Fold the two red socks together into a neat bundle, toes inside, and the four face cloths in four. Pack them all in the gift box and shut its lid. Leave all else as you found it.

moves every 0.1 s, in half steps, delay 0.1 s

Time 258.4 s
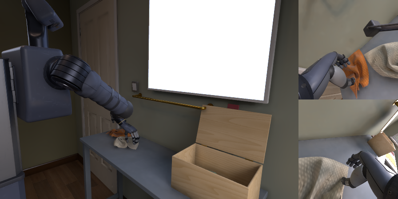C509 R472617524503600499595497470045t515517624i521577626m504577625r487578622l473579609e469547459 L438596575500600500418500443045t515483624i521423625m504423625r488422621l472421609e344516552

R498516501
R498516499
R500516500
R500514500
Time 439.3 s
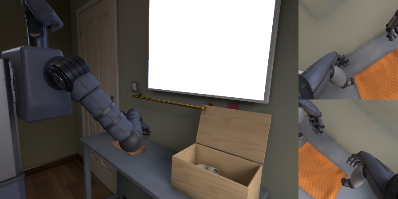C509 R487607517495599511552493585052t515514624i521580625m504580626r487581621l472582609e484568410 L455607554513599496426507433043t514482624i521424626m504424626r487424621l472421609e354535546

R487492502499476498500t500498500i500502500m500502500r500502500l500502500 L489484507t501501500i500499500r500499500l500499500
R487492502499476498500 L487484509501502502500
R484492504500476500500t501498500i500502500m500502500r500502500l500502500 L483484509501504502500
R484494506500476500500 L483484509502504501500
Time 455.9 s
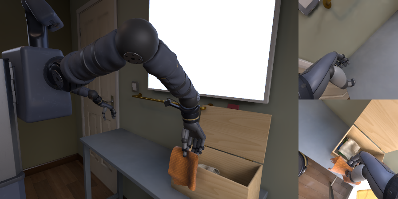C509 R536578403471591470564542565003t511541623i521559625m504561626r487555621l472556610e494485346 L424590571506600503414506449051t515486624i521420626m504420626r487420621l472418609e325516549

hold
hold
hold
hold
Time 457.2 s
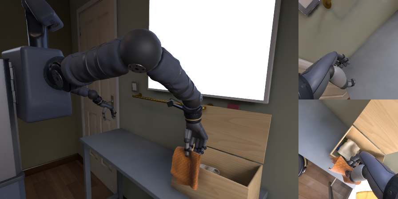C509 R539579406470590469563544564003t511541623i521559625m504560626r487555621l472556610e497491347 L424590571506600503414507449051t515486624i521420626m504420626r487420621l472418609e325516549

R518508516499500502500
R518510516
R518514518
R518514518498500499500
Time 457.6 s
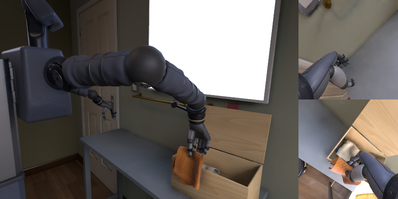C509 R543581409469589468562545564003t511541623i521559625m504560626r487555621l472556610e499499349 L424590571506600503414507449051t515486624i521420626m504420626r487420621l472418609e325516549

R518514518
R518516518
R518518516499500502500
R516520515
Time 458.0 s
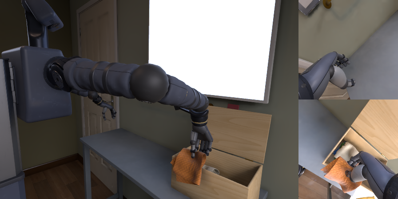C509 R547585413469589467563545564003t511541623i521559625m504561626r487555621l472556610e501509352 L424590571506600503414507449051t515486624i521420626m504420626r487420621l472418609e325516549

R516522515498500501500
R514522515
R514522515
R513522512
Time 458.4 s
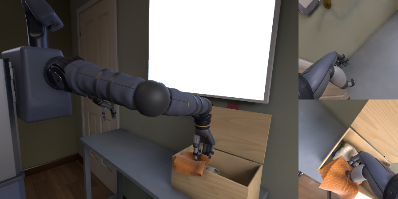C509 R551589417467588466562547563003t511541623i521559625m504560626r487555621l472556610e503519357 L424590571506600503414507449051t515486624i521420626m504420626r487420621l472418609e325516549

R514522510
R512522510
R509520511500500500500
R510518509
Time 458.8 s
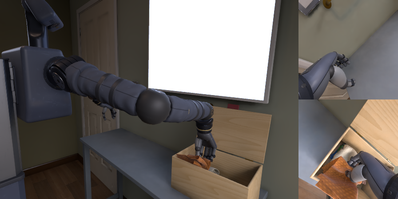C509 R554594419467588466562547563003t511541623i521559625m504560626r487555621l472556610e504524361 L424590571506600503414507449051t515486624i521420626m504420626r487420621l472418609e325516549

R510518509
R508514509501500498500
R508512507501500496500
R508510509503500497500
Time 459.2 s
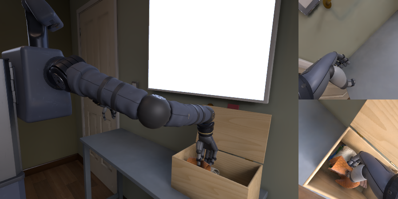C509 R556598421467588466562547563003t511541623i521559625m504560625r487555621l472556610e504528365 L424590571506600503414506449051t515486624i521420626m504420626r487420621l472418609e325516549

R506508508503500497500
R503504503
hold
hold
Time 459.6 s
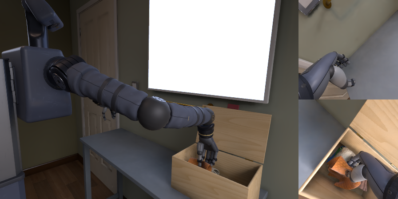C509 R558600423469590468563545564003t511541623i521559625m504560625r487555621l472556610e504530366 L424590571506600503414506449051t515486624i521420626m504420626r487420621l472418609e325516549

hold
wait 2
R502500501502500501500
R505500504502500499500
R507502506503500497500
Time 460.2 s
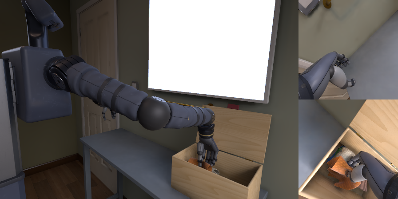C509 R558600423469590468563544564003t511541623i521559625m504560625r487555621l472556610e504530366 L424590571506600503414506449051t515486624i521420626m504420626r487420621l472418609e325516549

R506502508505500497500
R507500506505500497500
R507500506504500495500
R508500507504500495500
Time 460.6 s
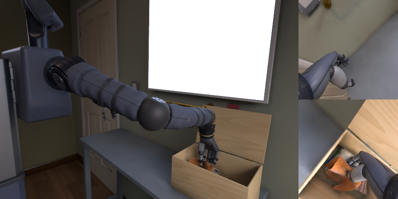C509 R560601425472591471564541566003t511541623i521559625m504560626r487555621l472556610e504530366 L424590571506600503414506449051t515486624i521420626m504420626r487420621l472418609e325516549

R508500507506500495500
R508500509506500495500
R506500508505500497500
R506500508505500497500
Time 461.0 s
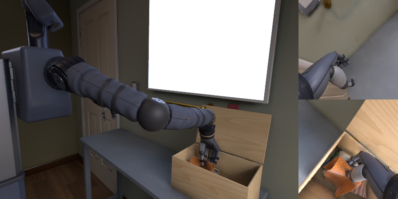C509 R561601426475593474565536567003t511541623i521559625m504561626r487555621l472556610e504531366 L424590571506600503414507449051t515486624i521420626m504420626r487420621l472418609e325516549

R508500507504500495500
R508500507504500495500
R507500506506500495500m501493497
R505500506506500495500i499490497
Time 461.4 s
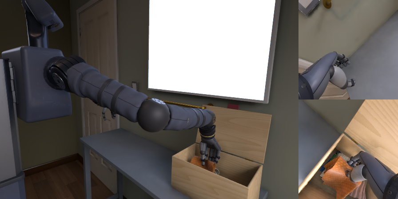C509 R563601428478595477566532568003t511542623i521559625m504561626r487555621l472556610e504531366 L424590571506600503414506449051t515486624i521420626m504420626r487420621l472418609e325516549

R505500504503500497500
hold
Rt506515494l500499500
hold
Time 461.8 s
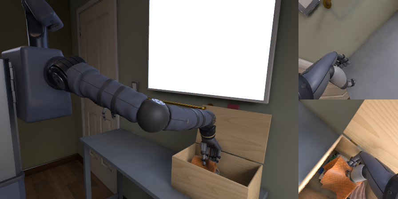C509 R564601429479596479566529569003t511542623i521559625m504561626r487555621l472556610e504531366 L424590571506600503414507449051t515486624i521420626m504420626r487420621l472418609e325516549

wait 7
R500498500
R498492499501500498500
R496486499
R497484497
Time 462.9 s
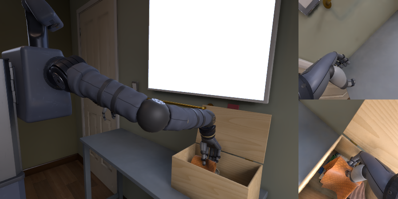C509 R564600429480596480566529569003t511542623i521559625m504561626r487555621l472555610e504531366 L424590571506600503414506449051t515486624i521420626m504420626r487420621l472418609e325516549

R495480496500498500500
R493478496
R493476496501498498500
R492476493502496499500
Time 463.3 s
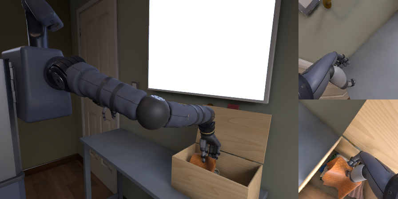C509 R563596428480596479566528570003t511542623i521559625m504561626r487555621l472555610e504528363 L424590571506600503414506449051t515486624i521420626m504420626r487420621l472418609e325516549

R490474491
R489474488500496500500
R488472490501496498500
R487474488502496499500
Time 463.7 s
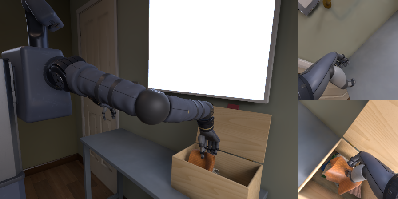C509 R561591426482596480564527572003t511542623i521559625m504561626r487555621l472555610e503523359 L424590571506600503414506449051t515486624i521420626m504420626r487420621l472418609e325516549

R483476487502494501500
R484482485500494500500
R484488485501496498500
R484494485502496499500
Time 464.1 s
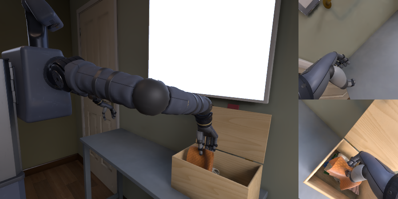C509 R558586423484597480562526574003t512542623i521559625m504561626r487555621l472555610e502516355 L424590571506600503414506449051t515486624i521420626m504420626r487420621l472418609e325516549

R482498484
R484498485502498501500
R484498485
R486500485500498500500
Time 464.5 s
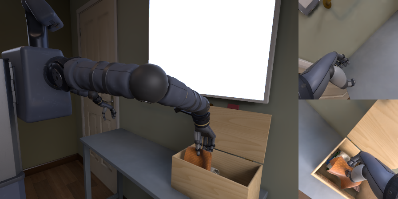C509 R554585420485597481560524576003t512542623i521559625m504561626r487555621l472555610e501507351 L424590571506600503414506449051t515486624i521420626m504420626r487420621l472418609e325516549

R488500490t505515494
R493498494500498500500
hold
hold
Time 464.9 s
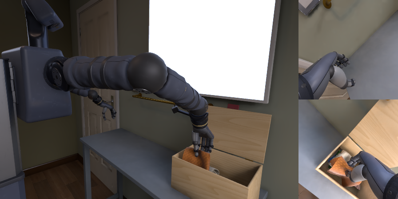C509 R552585418485597481559524577003t512542623i521559625m504561626r487555621l472555610e500501350 L424590571506600503414507449051t515486624i521420626m504420626r487420621l472418609e325516549

hold
hold
hold
hold
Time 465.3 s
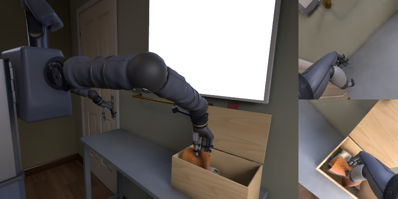C509 R552585418485597481559524577003t512542623i521559625m504561626r487555621l472555610e500502350 L424590571506600503414506449051t515486624i521420626m504420626r487420621l472418609e325516549

hold
hold
hold
R500504500
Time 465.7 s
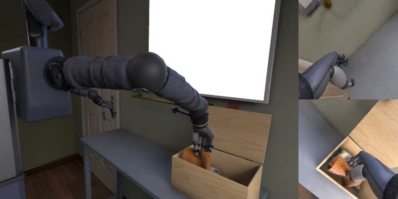C509 R552585418485597481559524577003t512542623i521559625m504561626r487555621l472555610e500502350 L424590571506600503414506449051t515486624i521420626m504420626r487420621l472418609e325516549

R500508500
R501512498
R499512498
R498510499
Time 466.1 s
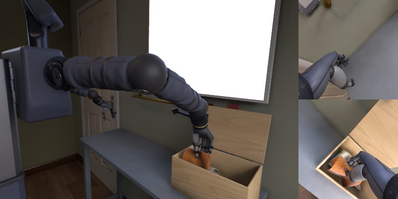C509 R552586417485597481559524577003t512542623i521559625m504561626r487555621l472555610e500503350 L424590571506600503414507449051t515486624i521420626m504420626r487420621l472418609e325516549

R500510500
R500510500
R500510500498500499500
R502510501
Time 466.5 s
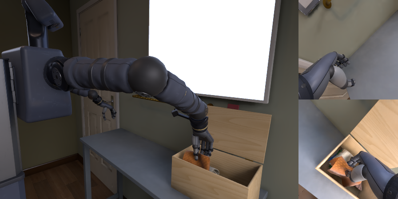C509 R551589417485597481559524577003t512542623i521559625m504561626r487555621l472555610e500504350 L424590571506600503414507449051t515486624i521420626m504420626r487420621l472418609e325516549

R502510501
R500512500499500502500
R501512502
R503508503
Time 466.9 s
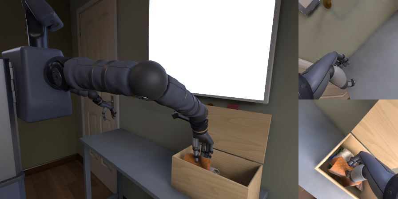C509 R552591417485597480559525577003t512542623i521559625m504561626r487555621l472555610e500507351 L424590571506600503414507449051t515486624i521420626m504420626r487420621l472418609e325516549

R503508503498500499500
R505508506
R505508506499500502500
R505508506
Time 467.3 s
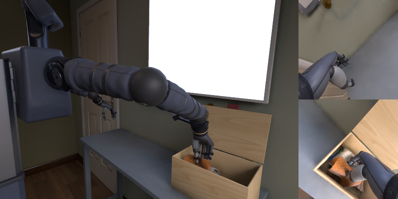C509 R553593418484597479559526577003t512542623i521559625m504561626r487555621l472555610e501511352 L424590571506600503414507449051t515486624i521420626m504420626r487420621l472418609e325516549

R507508506498500499500
R508506507498500499500
R508502507
R508502507
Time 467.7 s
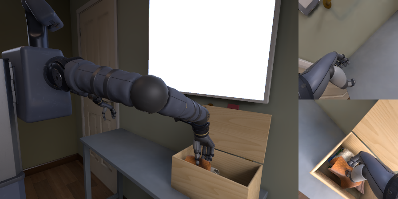C509 R554595420484596478558527576003t512542623i521559625m504561626r487555621l472555610e501515353 L424590571506600503414507449051t515486624i521420626m504420626r487420621l472418609e325516549

R508504509499500502500
R508504509
R507504506498500499500
R508502507
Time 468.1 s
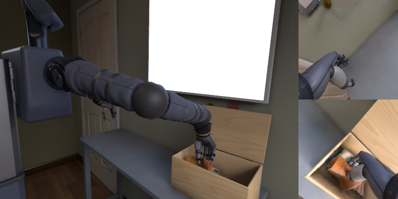C509 R556596421483596478558528576003t512542623i521559625m504561626r487555621l472555610e502519355 L424590571506600503414507449051t515486624i521420626m504420626r487420621l472418609e325516549

R507502506
R507502506
R508504509
R508504509
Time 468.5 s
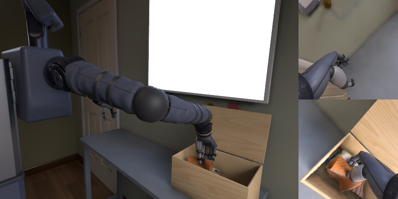C509 R558596423483596477558528576003t512542623i521559625m504561626r487555621l472555610e502522357 L424590571506600503414507449051t515486624i521420626m504420626r487420621l472418609e325516549

R507504506
R507506506
R507506506
R507504506500502500500
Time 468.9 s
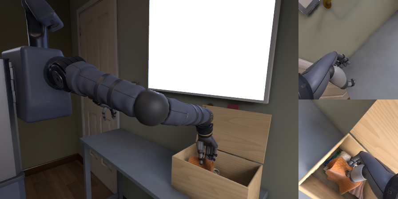C509 R559598424483596477558528576003t512542623i521559625m504561626r487555621l472555610e503525359 L424590571506600503414507449051t515486624i521420626m504420626r487420621l472418609e325516549

R506504508
R507506506
R508506507500502500500
R507504506
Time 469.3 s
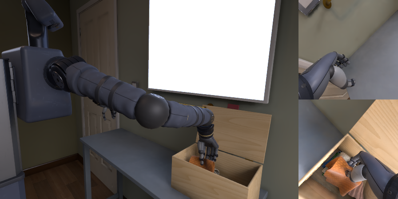C509 R561599426483596477559529576003t512542623i521559625m504561626r487555621l472555610e503527361 L424590571506600503414507449051t515486624i521420626m504420626r487420621l472418609e325516549

R507504506
R508504507501502498500
R507506506
R507506506502502499500
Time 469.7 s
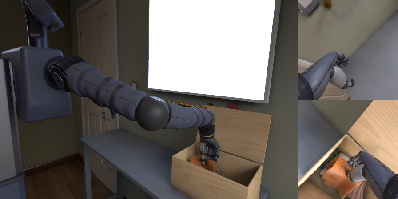C509 R563600427483596478560528575003t512542623i521559625m504561626r487555621l472555610e503529364 L424590571506600503414507449051t515486624i521420626m504420626r487420621l472418609e325516549

R507504506
R505502504
hold
hold
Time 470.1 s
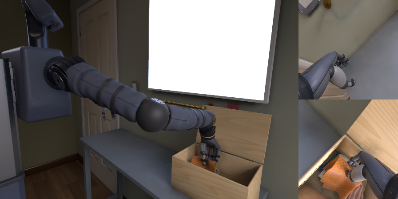C509 R564601428483596479561527575003t512542623i521559625m504561626r487555621l472555610e504531365 L424590571506600503414506449051t515486624i521420626m504420626r487420621l472418609e325516549

hold
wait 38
R499506502500502500500
R499510502500504500500
R500506500t505508497i500495498m500496498r500503501l500504500
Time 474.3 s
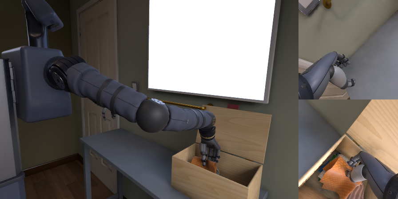C509 R564602429483596479561527574003t512542623i521559625m504561626r487555621l472555610e504531365 L424590571506600503414507449051t515486624i521420626m504420626r487420621l472418609e325516549

R499500498500502500500t504498500i500499499m500499499r500505500l500506500
R497492497t503483502i500511500m500509500r501515500l499515500
R499488498t503490502i500503501m500502500r501506500l500506500
R500488500t501484501i500511500m500509500r500510500l500511500
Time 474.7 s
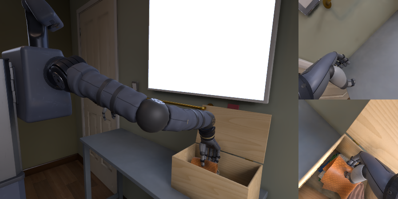C509 R564601428483596479562527573016t515533624i521564625m504565625r487564622l472566610e503531365 L424590571506600503414506449051t515486624i521420626m504420626r487420621l472418609e325516549

R500488500500502500500t500495500i500502500m500502500r500502500l501503499
R500486500t500492500i500507500m500507500r500508500l500508499
R500488500t500496500i500504500r500505500
R500488500l500504500
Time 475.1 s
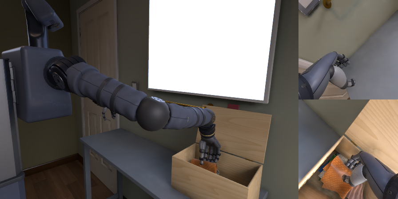C509 R564599428482596479563527573032t515523625i521570626m504570626r488571622l472573609e504530364 L424590571506600503414506449051t515486624i521420626m504420626r487420621l472418609e325516549

R500488500500502500500
R498488499
R498488499
R498488499
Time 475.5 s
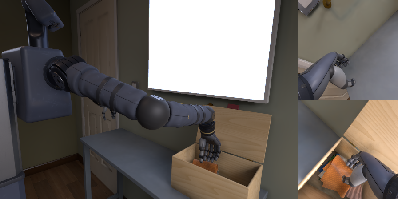C509 R564596428482596479564527572037t515521624i521573625m504573626r487573622l472575609e504528364 L424590571506600503414506449051t515486624i521420626m504420626r487420621l472418609e325516549

R499488498500502500500
R499488498
R497488497
R497488497502500501500
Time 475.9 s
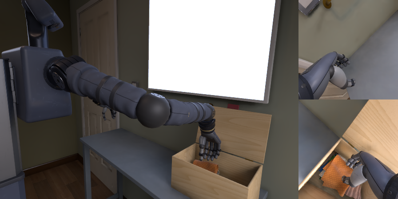C509 R563594428482596480564527572037t515521624i521573625m504573626r487573622l472575609e504527363 L424590571506600503414506449051t515486624i521420626m504420626r487420621l472418609e325516549

R497490497
R495490496
R495488496501502498500
R497488497
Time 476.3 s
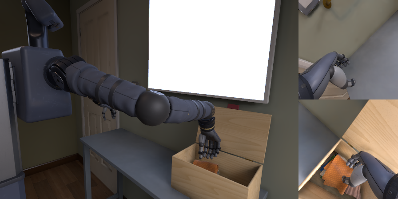C509 R562591427482596480565527572037t515521624i521573625m504573626r487573622l472575609e504525361 L424590571506600503414506449051t515486624i521420626m504420626r487420621l472418609e325516549

R497490495
R497494497
hold
hold
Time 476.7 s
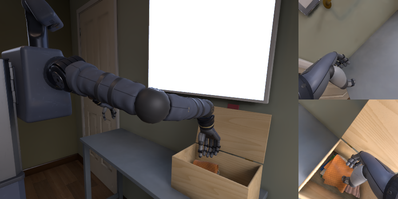C509 R562589427483597481565526571037t515521624i521573625m504573626r487573622l472575609e503523359 L424590571506600503414507449051t515486624i521420626m504420626r487420621l472418609e325516549

hold
R501496496501494498500m500501500
R500494492503488497500t500499500i500501500r500501500l500501500
R501494490503484497500
R501492490501482496500
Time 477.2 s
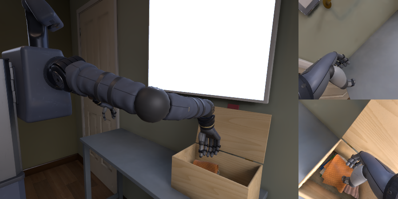C509 R562589426485597481561524575038t515520624i521573625m504573626r487574622l472576609e503521358 L424590571506600503414506449051t515486624i521420626m504420626r487420621l472418609e325516549

R501494490501480496500
R501494488503478497500
R502494486503476497500
R500494485503474497500
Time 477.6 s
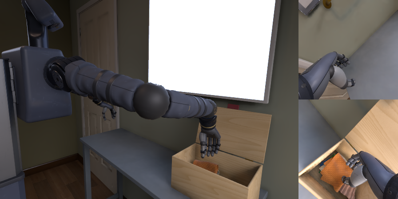C509 R562588423491598480551522583038t515520624i521574625m504574626r487574622l472576609e502519356 L424590571506600503414506449051t515486624i521420626m504420626r487420621l472418609e325516549

R500496485504474495500
R502498486504472495500t500499500i500501500m500501500
R502502486503470497500
R500502485503470497500
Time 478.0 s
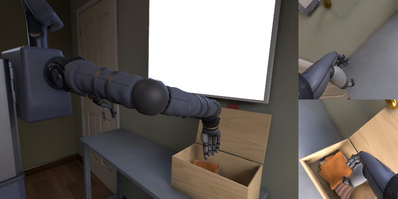C509 R563587420498598482533518593039t515520624i521574625m504574626r487574622l472576609e502516354 L424590571506600503414507449051t515486624i521420626m504420626r487420621l472418609e325516549

R500504485504470495500
R500504485504470495500r500501500l500501500
R500504485503468497500
R502506486504468495500e501502502
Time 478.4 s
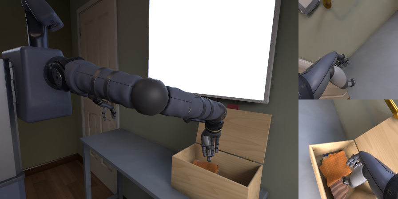C509 R563588417505599485511515598040t515519624i521574625m504574626r487574622l472576609e501516354 L424590571506600503414506449051t515486624i521420626m504420626r487420621l472418609e325516549

R500508485504468495500
R500506485504468495500
R500508485505468497500
R500508485505468497500
